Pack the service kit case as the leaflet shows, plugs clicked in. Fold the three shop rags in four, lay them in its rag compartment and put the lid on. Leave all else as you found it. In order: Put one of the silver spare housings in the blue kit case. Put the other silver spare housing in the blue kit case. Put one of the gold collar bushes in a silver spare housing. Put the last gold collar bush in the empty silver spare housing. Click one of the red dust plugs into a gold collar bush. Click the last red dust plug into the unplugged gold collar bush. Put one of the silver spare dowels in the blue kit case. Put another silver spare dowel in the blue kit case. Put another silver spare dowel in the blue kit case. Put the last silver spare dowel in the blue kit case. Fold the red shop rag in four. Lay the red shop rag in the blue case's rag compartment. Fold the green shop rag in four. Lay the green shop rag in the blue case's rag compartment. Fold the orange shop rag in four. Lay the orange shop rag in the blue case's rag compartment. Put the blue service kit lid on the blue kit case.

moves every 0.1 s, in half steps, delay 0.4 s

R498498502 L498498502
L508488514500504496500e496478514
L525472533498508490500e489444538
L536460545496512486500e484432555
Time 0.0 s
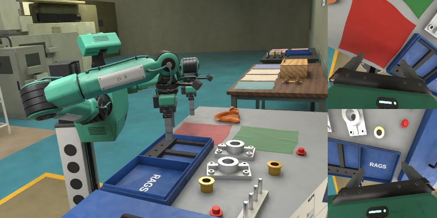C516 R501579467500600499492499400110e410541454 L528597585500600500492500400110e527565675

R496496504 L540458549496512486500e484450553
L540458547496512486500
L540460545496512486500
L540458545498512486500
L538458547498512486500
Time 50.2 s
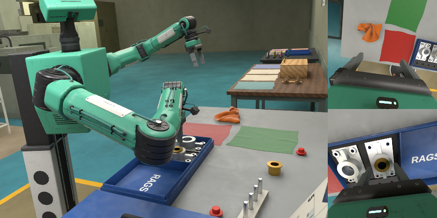C516 R505610517500600500456500410066e490568426 L546549631524596489459500409110e465531691

R526488489500500500504
R553478478
R569480470e502474490
R575488467
R581496465
R583500465
R583502465
R583502465502500498503
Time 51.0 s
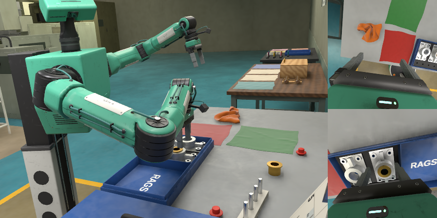C516 R515607514500600500456500410070e490564425 L546549631524596489459500409110e465531691

R583502465
R583500463500500498496e515486517
R583500465e519484523
R583500465e519490527
R583502465e521488531
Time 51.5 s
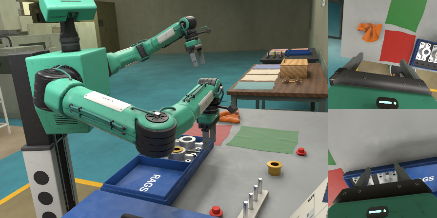C516 R539607505500600500456500410074e491562425 L546549631524596489459500409110e465531691

R585502465
R583502465
R583502465
R583502465
R577504469
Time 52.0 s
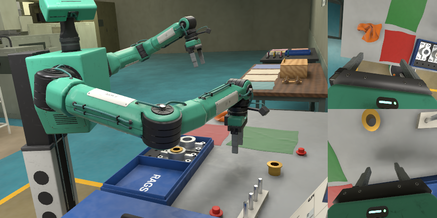C516 R563608495500600500456500410070e495558431 L546549631524596489459500409110e465531691

R551516478500500498500
R526524489
R508518494
hold
R496498498500500500500
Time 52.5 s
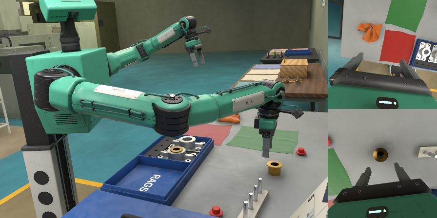C516 R586609486500600500456500410070e502555445 L546549631524597489459500409110e465531691

hold
R498498500
R498500498
R498508498
R496518498
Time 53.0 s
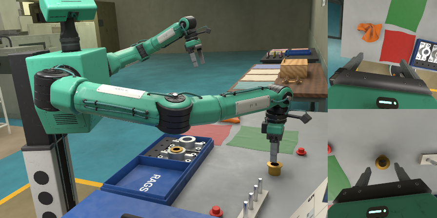C516 R590613485500600500456500410070e503556449 L546549631524596489459500409110e465531691

R496522498
R498522496
R498522498
R496520498
R496510498
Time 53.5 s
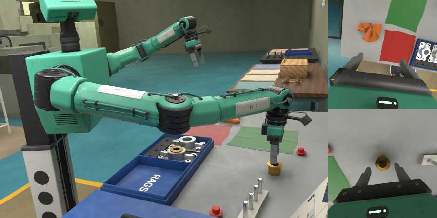C516 R590615485500600500456500410070e503557449 L546549631524596489459500409110e465531691

R498502498
R498498498500500498464
Re504494506
hold
hold
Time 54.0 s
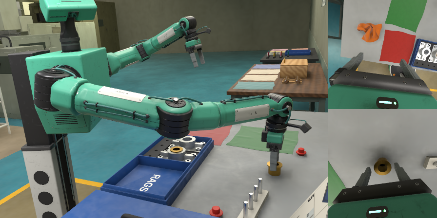C516 R590621484500600500456500410070e503560450 L546549631524597489459500409110e465531691

hold
hold
hold
hold
R496496498
hold
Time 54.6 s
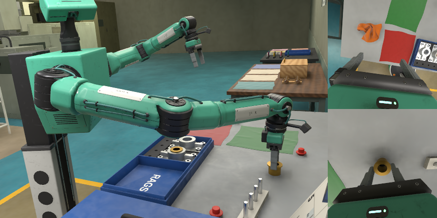C516 R590621484500600500456500410050e503559450 L546549631524597489459500409110e465531691

hold
R496468498
R496440500
R496430500
R492434502
R484444509
R477456517
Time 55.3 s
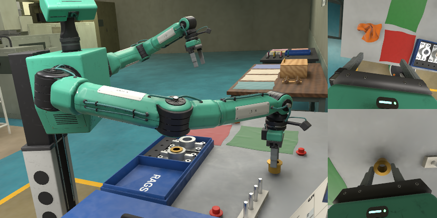C516 R590617484500600500456500410050e503558449 L546549631524597489459500409110e465531691

R459472531e495494484
R444482544e493502480
R436490550e493504482
R434496552
R434498552
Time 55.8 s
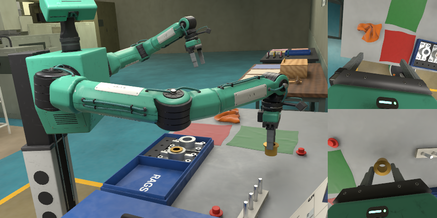C516 R586602488501600499456500410050e503552445 L546549631524597489459500409110e465531691

R432498552
R432498554500500502500
R432498554
R432498556
R434496554e502508510
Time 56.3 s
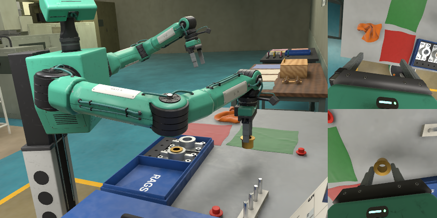C516 R569601502501600500456500410050e500554439 L546549631524597489459500409110e465531691

R434496554e504506514
R432496554e507506518
R432498552
R434498552
R432498554
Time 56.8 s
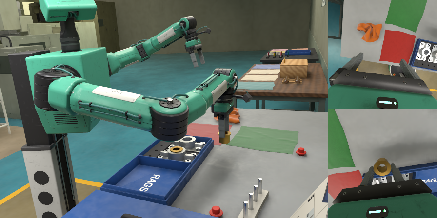C516 R551601517500600500456500410050e499557439 L546549631524597489459500409110e465531691

R432496554500500500500
R432496554
R436498552
R447504542
R463508527
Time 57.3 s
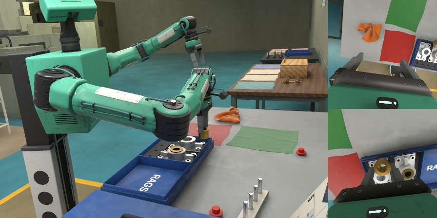C516 R532601533500600500456500410050e501560445 L546549631524597489459500409110e465531691

R478514513
R490518502
R496512498
hold
hold
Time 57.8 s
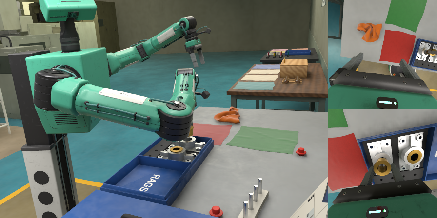C516 R518603544500600500456500410050e503563453 L546549631524596489459500409110e465531691

hold
R498500498
R500504498
R500506498
R498504498e500498498
R498506498e500498500
R498508498e500502502
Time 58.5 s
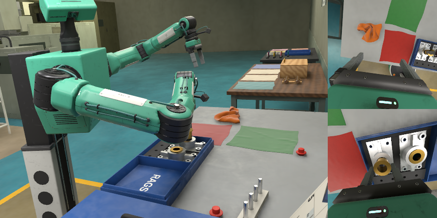C516 R518606544500600500456500410050e503565453 L546549631524596489459500409110e465531691

R498512498
R500518496
R502520496
R502520496
R500518496
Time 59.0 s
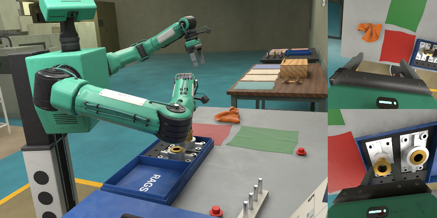C516 R518608544500600500456500410050e502565453 L545549631524596489459500409110e465531691

R500518496
R500518494
R500516494
R496512496
R494504498498500500500
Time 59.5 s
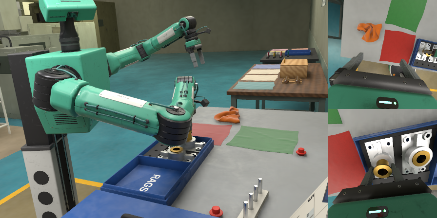C516 R518611545500600501456500410049e502567453 L546549631524596489459500409110e466531691

R494500498
hold
R496498498
hold
R496496498500500500516
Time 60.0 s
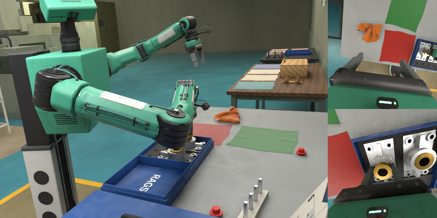C516 R519615544500600500456500410048e501569453 L546549631524597489459500409110e465531691

R496494498
R496494498
hold
hold
hold
hold
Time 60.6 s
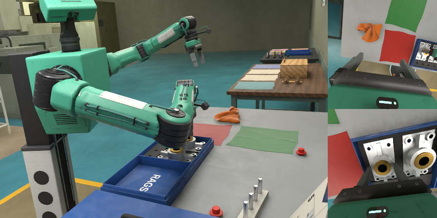C516 R518614544500600500456500410064e501568453 L546549631524596489459500409110e465531691

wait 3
R500474496
R500450490500500500503
R501454466
R502474438500500500494
R505488418
R507496406e469490421
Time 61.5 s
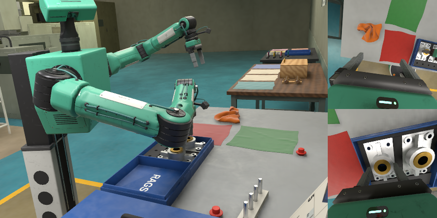C516 R518612544500600500456500410064e502568453 L546549631524597489459500409110e465531691

R507500402e463488415
R507500404500500500496
R507500406
R507500402
R505500402
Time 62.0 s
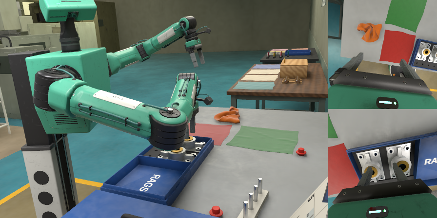C516 R520605527500600500456500410061e497564437 L546549630524596489459500409110e465531691

R505500404500500500497
R507500404500500500507
R507500402e446482442
R507500404
R507498404500500500497
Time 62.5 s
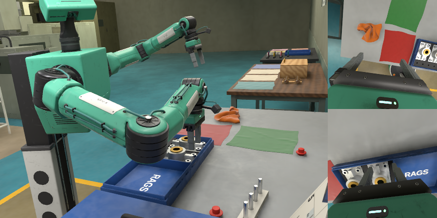C516 R522606500500600500456500410057e484562416 L546549631524596489459500409110e465531691

R507500404500500500507
R505500404500500500508
R505500404
R507500404
R507500402e457482473
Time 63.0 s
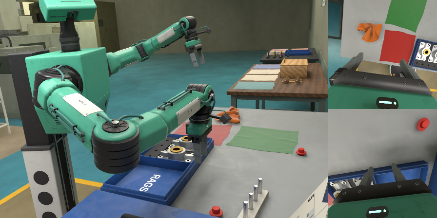C516 R525606474500600500456500410052e468558400 L546549631524596489459500409110e465531691

R507500406500500500496
R505504414
R503512428
R502524454
R499534480
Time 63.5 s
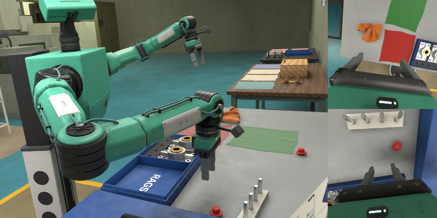C516 R527607447500600500456500410050e454554390 L546549630524597489459500409110e465531691

R498542496
R498542500
R498524500
R498506500
hold
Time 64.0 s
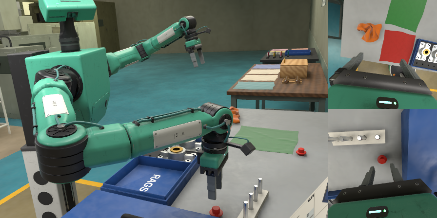C516 R529612431500600501456500410046e447554387 L546549630524596489459500409110e465531691

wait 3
R498498502
hold
R498498502
hold
hold
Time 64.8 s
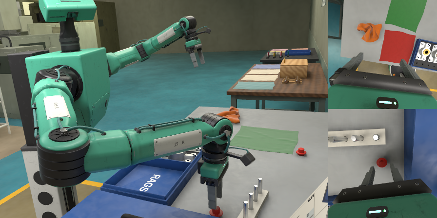C516 R529618431500600500456500410046e447556387 L546549630524597489459500409110e465531691

R500508500
R500518500
R500522500
R500522498
R498522498
R498520500
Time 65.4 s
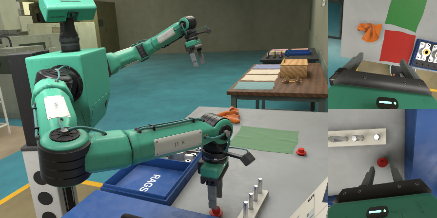C516 R529619431500600500456500410046e447556387 L546549630524597489459500409110e465531691

hold
R498502500
R498500500500500498462
hold
R498498500
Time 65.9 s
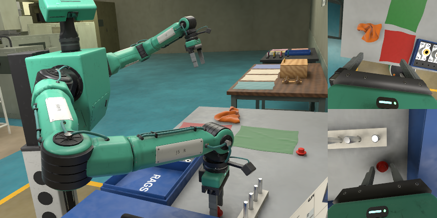C516 R530625431500600500456500410046e447559388 L546549630524597489459500409110e465531691

hold
hold
hold
R498470500e506486500
R498442500
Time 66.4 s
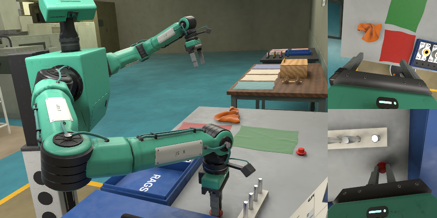C516 R530626431500600500456500410021e447559388 L546549630524597489459500409110e465531691

R498432502
R498436504
R496444510
R493452522
R485470543
R480482563
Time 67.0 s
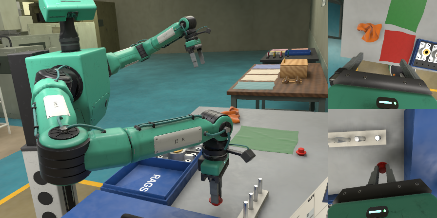C516 R530614431501600500456500410021e447555387 L546549630524596489459500409110e465531691

R479492577
R479496581e537504519
R477498583500500502500
R475498581
R475500581500500500500
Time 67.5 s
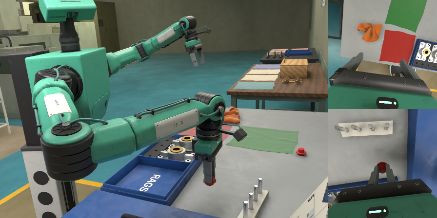C516 R526605442501600500456500410021e449553388 L546549630524597489459500409110e465531691

R477500581
R475500583
R475498583
R477498581e551508540
R477500581
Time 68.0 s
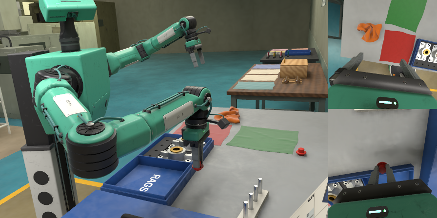C516 R520605465500600500456500410021e459556393 L546549630524597489459500409110e465531691

R475500581
R475498583
R477498581
R475498583
R475498581
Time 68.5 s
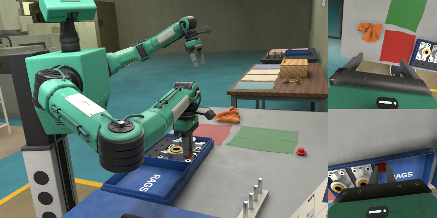C516 R514605488500600500456500410021e472559403 L546549631524597489459500409110e465531691

R477500575
R482506557
R489512532
R494516512
R496516502
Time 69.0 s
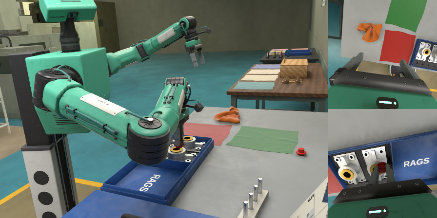C516 R507605511500600500456500410021e486564419 L546549631524597489459500409110e465531691

R498510498e500498500
hold
hold
hold
hold
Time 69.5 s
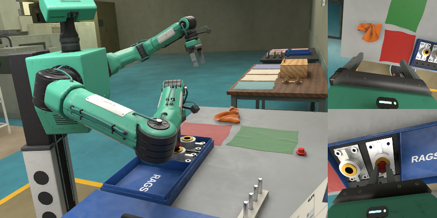C516 R505609518500600500456500410021e490567427 L546549631524597489459500409110e465531691

hold
R496500496
hold
R498498496
hold
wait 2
